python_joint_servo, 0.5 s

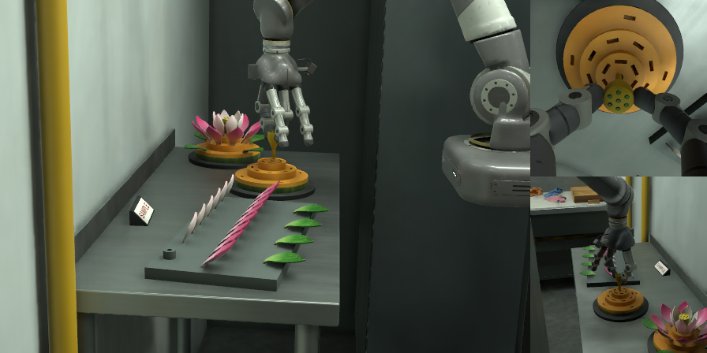R joints 26 19 2 108 -17 62 -157, 519 -201 134, 0 0 -100, -47 89 0, 25, tips 0 -25 176, 30 106 171, 0 23 178, -30 106 171. Torso joints 728. Base. Camera 497 1747 527, 2 -97 -25, -100 -3 2
arm.servo_j([0.447, 0.334, 0.039, 1.885, -0.303, 1.079, -2.749])
arm.gripper.move(0.025)
arm.move_thumb(0.000, -0.025, 0.176)
arm.move_index(0.030, 0.106, 0.171)
arm.move_middle(0.000, 0.023, 0.178)
arm.move_ring(-0.030, 0.106, 0.171)
torso.move(0.728)
base.move(0.000, 0.000, 0.000)

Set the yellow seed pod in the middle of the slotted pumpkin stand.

arm.servo_j([0.439, 0.341, 0.048, 1.883, -0.317, 1.074, -2.766])
arm.gripper.move(0.010)
arm.move_thumb(0.000, -0.021, 0.175)
arm.move_index(0.030, 0.106, 0.170)
arm.move_middle(0.000, 0.016, 0.176)
arm.move_ring(-0.030, 0.106, 0.170)
base.move(0.000, 0.000, -0.001)
